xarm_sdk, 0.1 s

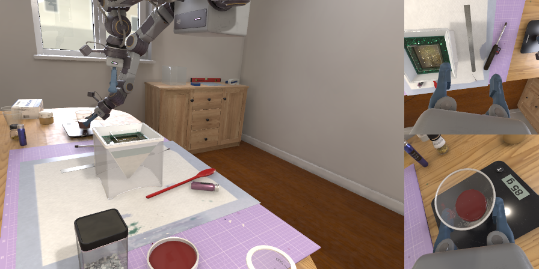R 408 -363 812, 75 -15 -65, -20 -98 0, 72. L 355 53 1042, 9 -13 -99, -21 -97 11, 72. Base. Camera 499 898 1166, -47 -82 -31, -88 47 7
right.set_servo_cartesian([407.6, -362.6, 811.7, -180.0, -49.7, -11.4])
right.set_gripper_position(850)
left.set_servo_cartesian([355.2, 52.5, 1041.5, 173.8, -6.3, -11.7])
left.set_gripper_position(850)
base.move(0.0, 0.0, 0.0)

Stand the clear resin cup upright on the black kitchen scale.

right.set_servo_cartesian([398.9, -360.8, 819.7, -180.0, -49.6, -11.4])
left.set_servo_cartesian([355.1, 52.5, 1041.5, 173.8, -6.3, -11.7])
